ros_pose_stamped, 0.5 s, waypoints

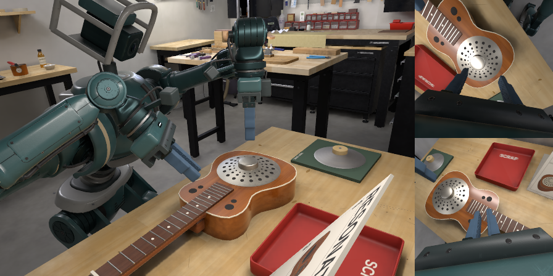R 368 -279 127, 61 19 -77, 28 -96 -1, 14. L 446 -105 144, 2 -12 -99, -15 98 -12, 68. Base. Camera 561 -736 410, -30 87 -40, 95 30 -7
right_pose: {position: {x: 0.3680, y: -0.2787, z: 0.1274}, orientation: {x: -0.931, y: -0.131, z: -0.337, w: 0.054}}
right_gripper: {position: 0.0139}
left_pose: {position: {x: 0.4460, y: -0.1046, z: 0.1442}, orientation: {x: -0.078, y: 0.995, z: -0.059, w: 0.006}}
left_gripper: {position: 0.0680}
base: {forward: 0.0000, left: 0.0000, turn_left: 0.000}

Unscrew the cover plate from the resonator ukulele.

right_pose: {position: {x: 0.3809, y: -0.2760, z: 0.1011}, orientation: {x: -0.930, y: -0.136, z: -0.339, w: 0.044}}
left_pose: {position: {x: 0.4463, y: -0.1337, z: 0.1134}, orientation: {x: -0.014, y: 1.000, z: -0.001, w: -0.002}}
